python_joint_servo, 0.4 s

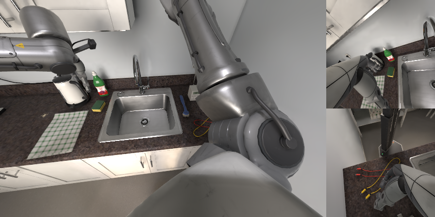R joints 118 41 130 120 53 36 -22, 283 -660 182, -17 -66 -73, -27 74 -61, 6, tips 17 35 122, 19 66 123, 7 47 80, -11 44 71. L joints 111 37 -90 106 74 -75 96, 655 -56 353, 0 0 -100, -100 0 0, 104, tips 9 10 133, 25 -112 135, 6 -113 135, -11 -113 131. Torso joints 834. Base. Camera 118 -54 623, 53 -44 -73, -64 -77 0
right.servo_j([2.054, 0.712, 2.274, 2.103, 0.917, 0.628, -0.381])
right.gripper.move(0.006)
right.move_thumb(0.017, 0.035, 0.122)
right.move_index(0.019, 0.066, 0.123)
right.move_middle(0.007, 0.047, 0.080)
right.move_ring(-0.011, 0.044, 0.071)
left.servo_j([1.940, 0.649, -1.572, 1.842, 1.288, -1.310, 1.679])
left.gripper.move(0.104)
left.move_thumb(0.009, 0.010, 0.133)
left.move_index(0.025, -0.112, 0.135)
left.move_middle(0.006, -0.113, 0.135)
left.move_ring(-0.011, -0.113, 0.131)
torso.move(0.834)
base.move(0.000, 0.000, 0.000)

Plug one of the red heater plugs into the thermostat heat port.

right.servo_j([1.924, 0.777, 2.305, 2.060, 0.734, 0.576, -0.616])
right.move_index(0.019, 0.067, 0.123)
base.move(0.000, 0.000, 0.001)
